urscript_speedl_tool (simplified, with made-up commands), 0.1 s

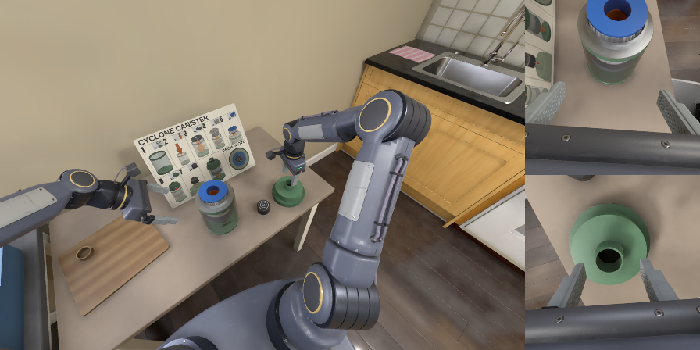R 108 633 531, 0 100 0, -40 0 91, 64. L -283 537 338, 57 77 30, 47 0 -88, 110. Base. Camera 747, 0 76 65, 100 0 0

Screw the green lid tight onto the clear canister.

right: speedl(in_tool([-0.006, -0.010, 0.029, 0.00, 0.00, 0.00]), a=5)
right: rq_move(106)
left: speedl(in_tool([0.000, 0.000, 0.000, 0.00, 0.00, 0.00]), a=5)
left: rq_move(0)
set_base([0.000, 0.000, 0.00])
